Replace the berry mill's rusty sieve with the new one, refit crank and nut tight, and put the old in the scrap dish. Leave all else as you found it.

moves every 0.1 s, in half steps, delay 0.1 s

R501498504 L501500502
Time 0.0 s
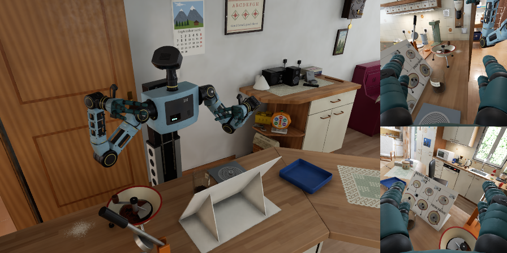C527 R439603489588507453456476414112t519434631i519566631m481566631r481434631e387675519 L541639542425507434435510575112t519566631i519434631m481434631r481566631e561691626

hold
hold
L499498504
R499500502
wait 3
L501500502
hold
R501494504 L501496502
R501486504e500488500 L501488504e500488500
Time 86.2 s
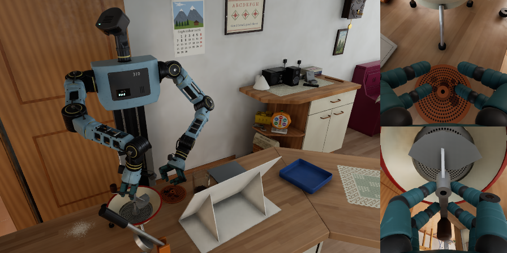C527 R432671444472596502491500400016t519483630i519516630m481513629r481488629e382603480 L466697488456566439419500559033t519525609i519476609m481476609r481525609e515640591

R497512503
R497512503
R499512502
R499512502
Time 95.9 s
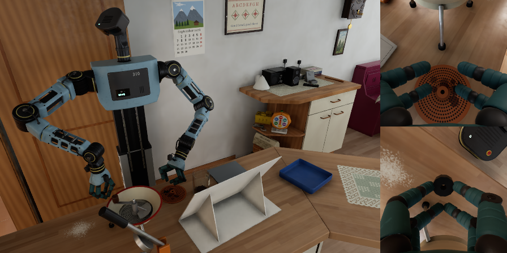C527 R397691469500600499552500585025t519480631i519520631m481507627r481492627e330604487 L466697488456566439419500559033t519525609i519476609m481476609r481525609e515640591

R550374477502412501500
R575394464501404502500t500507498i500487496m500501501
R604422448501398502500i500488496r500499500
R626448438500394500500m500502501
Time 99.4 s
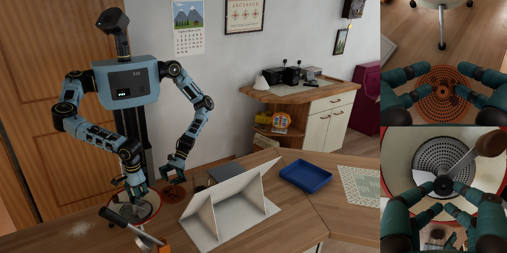C527 R440677447500600500435500576025t519480631i519520631m481508627r481492627e373601478 L466697488456566439419500559033t519525609i519476609m481476609r481525609e515640591

R503500495499544498500
R505500488500588500500t500508498i500486495m500499500r500501500
R506500482500624500500i500485495e524504504
R503500481500642500500r500502500e521502503
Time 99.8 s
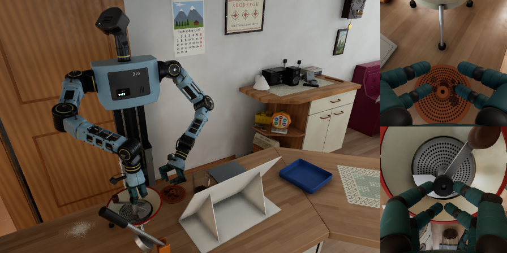C527 R441677446500600500457500591025t519480631i519520631m481508627r481492627e374601478 L466697488456566439419500559033t519525609i519476609m481476609r481525609e515640591

R498500478500648500500m500499500e516504504
R494500479500648500500e513504503
R491500480500648500500e507504504
R485500481500648500500t500507498i500486496r500499500e502504501
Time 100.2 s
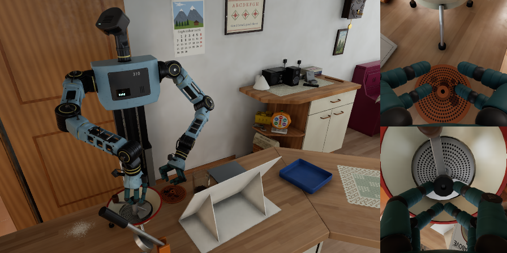C527 R441677442500600500536500593025t518480631i519520631m481508627r481493627e376602479 L466697488456566439419500559033t519525609i519476609m481476609r481525609e515640591

R481500484500648500500i500487496m500501500e496504501
R478500487500648500500i500488496r500498500e488504501
R475500492500648500500t500506498m500502500e483502498
R474502496500650500500i500487496m500501500e477502500
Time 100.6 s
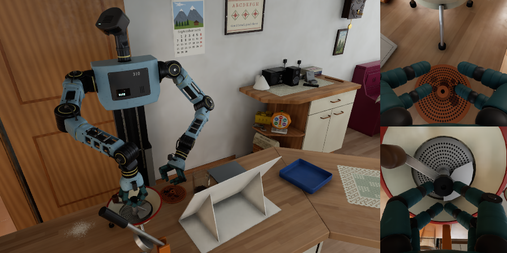C527 R438677439500600500592500538025t518480631i519520631m481508628r481491628e376602479 L466697488456566439419500559033t519525609i519476609m481476609r481525609e515640591

R474500503500650500500t500507498i500485495m500499500r500501500e478500495
R475500507500650500500t500508498
R476500512500648500500m500498499r500502499
R477500516500648500500
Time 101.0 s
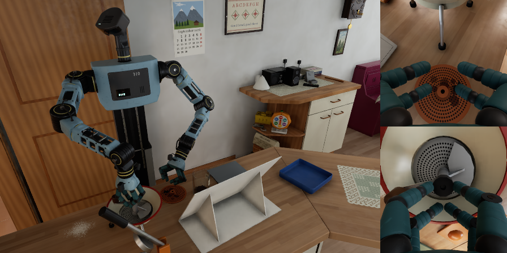C527 R434677440500600500591500458025t518479631i519520631m481508627r481492627e372602478 L466697488456566439419500559033t519525609i519476609m481476609r481525609e515640591

R482500519500648500500
R485500523500648500500e479502499
R490500523500648500500e482502501
R495500526500650500500e486504502
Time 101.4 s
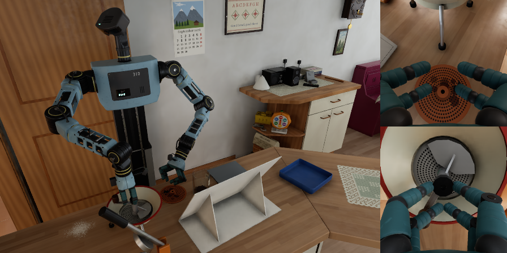C527 R432677442500600500532500405025t518479631i519520631m481507627r481492627e367603478 L466697488456566439419500559033t519525609i519476609m481476609r481525609e515640591

R501502527500650500500e494506502
R505500526500650500500e498504501
R510500522500648500500
R514500521500648500500
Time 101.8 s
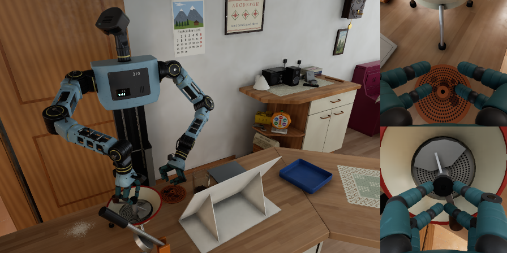C527 R432677446500600500452500412025t518479631i519520631m481507627r481492627e365603478 L466697488456566439419500559033t519525609i519476609m481476609r481525609e515640591

R517500516502648499500
R518500514502642499500e518510504
R515500509500604500500
R508500506500560500500
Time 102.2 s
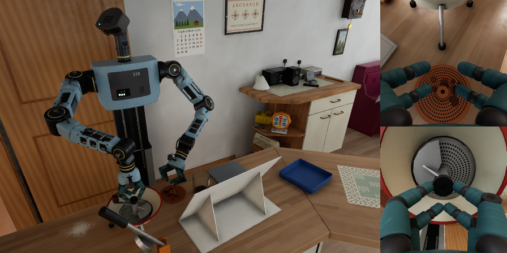C527 R435677448500600500404500473025t518479631i519520631m481507627r481492627e366605478 L466697488456567439419500559033t519525609i519476609m481476609r481525609e515640591

hold
hold
hold
hold
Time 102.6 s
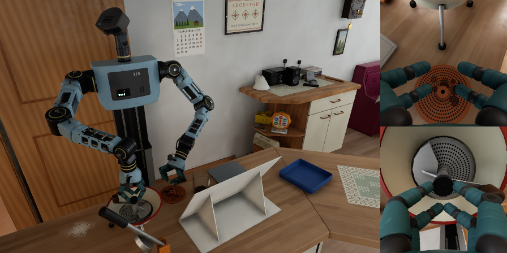C527 R436677448500600500401500490025t518479631i519520631m481507627r481492627e367605478 L466697488456566439419500559033t519525609i519476609m481476609r481525609e515640591

Rt500504499i500492498
Rt499500500i500501500
Rt500498500i500502500m500502500r500498500
Rt500496500i500504500m500505501r500495501
Rt500496500
Ri500503500
Rt501500500i500501500m500509502r500491502
Rt500501500m500510503r500490503
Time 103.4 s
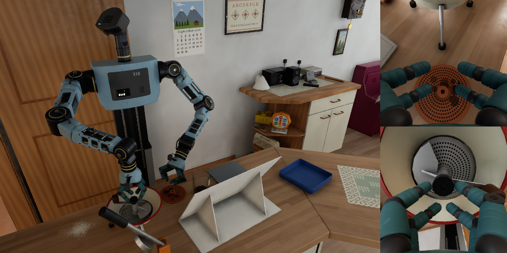C527 R436678449500600500401500489033t518474631i519524631m481512628r481488628e367605479 L466697488456566439419500559033t519525609i519476609m481476609r481525609e515640591

R496500499500476500500t500499500i500502500m500512503r500488503
R489500499500436500500m500509502r500491502
R482500496500396500500m500506501r500494501
R480498493500372500500e489492499
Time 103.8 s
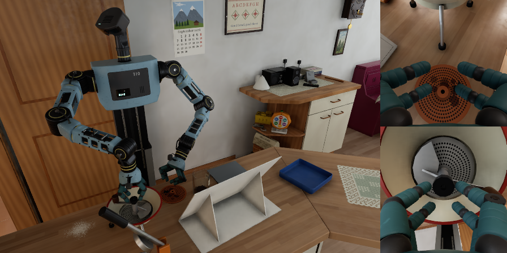C527 R435678448500600500402500479035t518474631i519526631m481523630r481477631e367605478 L466697488456566439419500559033t519525609i519476609m481476609r481525609e515640591

R480498489500364500500m500502500r500498500e491488498
R483498484499360498500e497488497
R487500483500360500500e502494499
R491500480500358500500e506496500
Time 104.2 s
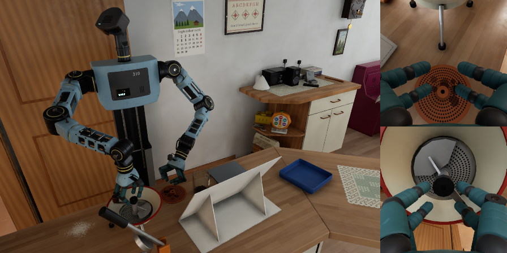C527 R433678447500600500440500420037t518473631i519526631m481526631r481474631e365604478 L466697488456566439419500559033t519525609i519476609m481476609r481525609e515640591

R495498481500360500500e512494499
R499498480499360498500e516494498
R503498481499360498500e520494499
R508500481498358499500
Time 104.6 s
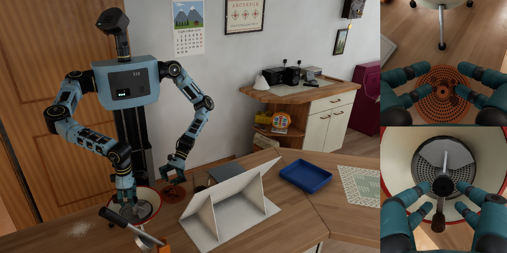C527 R432678443500600501514501401037t518473631i519526631m481526631r481474631e366603478 L466697488456566439419500559033t519525609i519476609m481476609r481525609e515640591

R512500484498358501500
R515498488498358501500
R519498493500360500500
R519498501500360500500e528498503
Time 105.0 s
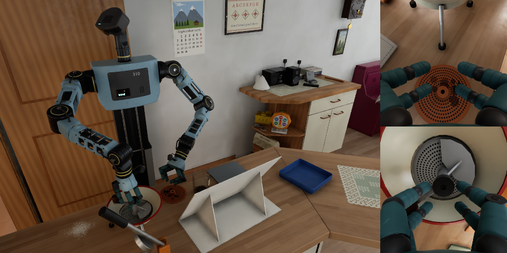C527 R433678440500600500579500439037t518473631i519526631m481526631r481474631e370603478 L466697488456567439419500559033t519525609i519476609m481476609r481525609e515640591

R519500509500360500500e523494502
R514500515498358499500
R509498518499358498500
R503498520500358500500
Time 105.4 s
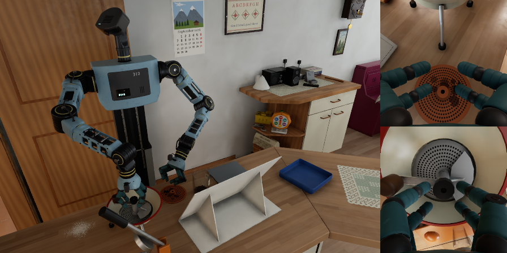C527 R437678440500600500599500512037t518473631i519526631m481526631r481474631e373602478 L466697488456566439419500559033t519525609i519476609m481476609r481525609e515640591

R499498519500360500500t500505500i500495500m500496500r500504500
R493500514500360500500e492494500
R491500513500360500500t500505500i500495500m500496500r500504500e493492498
R492500508500360500500t500505500i500495500m500496500r500504500e498492499
